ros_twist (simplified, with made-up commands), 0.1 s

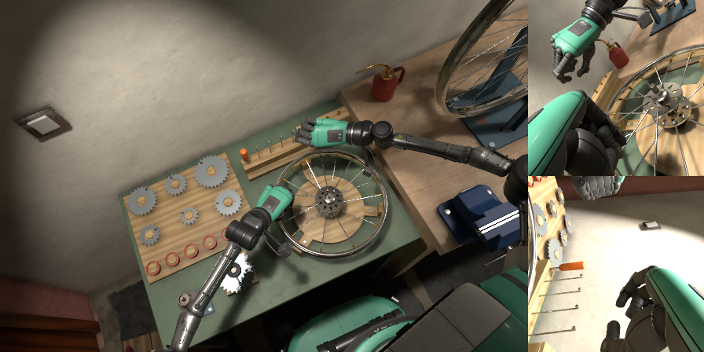R 642 -88 211, 78 24 -58, -1 93 38, 9, tips 17 31 107, 18 65 108, 6 43 75, -10 40 66, -21 39 60. L 488 37 148, 16 -27 -95, -51 80 -32, 0, tips 21 -44 80, 18 -48 125, 6 -43 74, -10 -40 66, -22 -38 60. Base. Camera 141 136 1181, 40 -6 -91, -40 -91 -11

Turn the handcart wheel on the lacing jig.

right_twist: {linear: {x: 0.084, y: 0.015, z: -0.144}, angular: {x: -0.84, y: -0.51, z: 0.74}}
right_gripper: {position: 0.009}
right_thumb: {thumb_x: 0.001, thumb_y: 0.023, thumb_z: 0.000}
right_index: {index_x: 0.000, index_y: 0.000, index_z: 0.000}
right_middle: {middle_x: 0.000, middle_y: 0.000, middle_z: 0.000}
right_ring: {ring_x: 0.000, ring_y: 0.000, ring_z: 0.000}
right_little: {little_x: 0.000, little_y: 0.000, little_z: 0.000}
left_twist: {linear: {x: 0.005, y: -0.007, z: -0.014}, angular: {x: 0.03, y: -0.01, z: -0.09}}
left_gripper: {position: 0.000}
left_thumb: {thumb_x: 0.000, thumb_y: 0.000, thumb_z: 0.000}
left_index: {index_x: 0.000, index_y: 0.000, index_z: 0.000}
left_middle: {middle_x: 0.000, middle_y: 0.000, middle_z: 0.000}
left_ring: {ring_x: 0.000, ring_y: 0.000, ring_z: 0.000}
left_little: {little_x: 0.000, little_y: 0.000, little_z: 0.000}
cmd_vel: {linear: {x: 0.000, y: 0.000}, angular: {z: 0.00}}
